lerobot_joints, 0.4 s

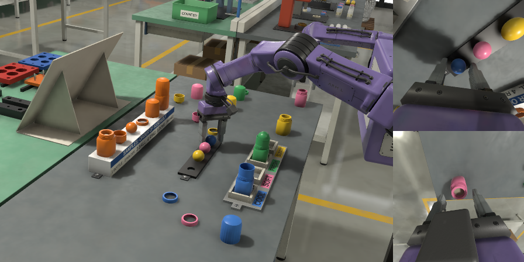R joints 91 116 86 111 -58 -106 -64, 301 -576 89, 0 0 -100, 100 5 0, 65. L joints 109 -16 34 56 -13 -70 11, 560 -53 31, 0 0 -100, 80 60 0, 53. Torso joints 704. Base. Camera 318 1276 682, 19 -88 -42, -96 -25 9
{"right_j1.pos": 91.1, "right_j2.pos": 115.9, "right_j3.pos": 85.7, "right_j4.pos": 111.2, "right_j5.pos": -58.4, "right_j6.pos": -105.5, "right_j7.pos": -64.3, "right_grip.pos": 70, "left_j1.pos": 109.5, "left_j2.pos": -16.4, "left_j3.pos": 34.4, "left_j4.pos": 55.9, "left_j5.pos": -12.7, "left_j6.pos": -69.8, "left_j7.pos": 10.7, "left_grip.pos": 56, "t1.pos": 704.1, "forward.pos": 0.0, "left.pos": 0.0, "turn_left.pos": 0.0}

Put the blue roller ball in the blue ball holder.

{"right_j1.pos": 91.1, "right_j2.pos": 115.9, "right_j3.pos": 85.7, "right_j4.pos": 111.2, "right_j5.pos": -58.4, "right_j6.pos": -105.5, "right_j7.pos": -64.3, "right_grip.pos": 70, "left_j1.pos": 109.8, "left_j2.pos": -16.4, "left_j3.pos": 34.6, "left_j4.pos": 56.0, "left_j5.pos": -12.5, "left_j6.pos": -70.1, "left_j7.pos": 10.8, "left_grip.pos": 30, "t1.pos": 704.1, "forward.pos": -0.1, "left.pos": 0.0, "turn_left.pos": 0.0}
